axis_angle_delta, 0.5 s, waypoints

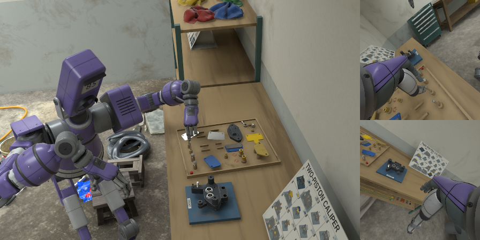R 481 -54 1089, 0 1 -100, 67 74 1, 96, tips 15 -12 123, 21 106 124, 4 106 125, -13 107 122. L 219 439 927, 6 -4 -100, -81 59 -7, 5, tips 15 -32 124, 16 -61 126, 6 -44 74, -10 -40 66. Base. Camera 1479 -371 2014, -71 43 -55, 56 83 -7

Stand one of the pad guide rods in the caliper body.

right position: 0.0 0.0 0.0
left position: 0.0 0.0 -5.3; rotation: -0.68 -0.73 0.07 0.5; gripper: 0.5; thumb: 0.0 0.0 0.0; index: 0.0 0.0 0.0; middle: 0.0 0.0 0.0; ring: 0.0 0.0 0.0
base: 0.0 0.0 0.0
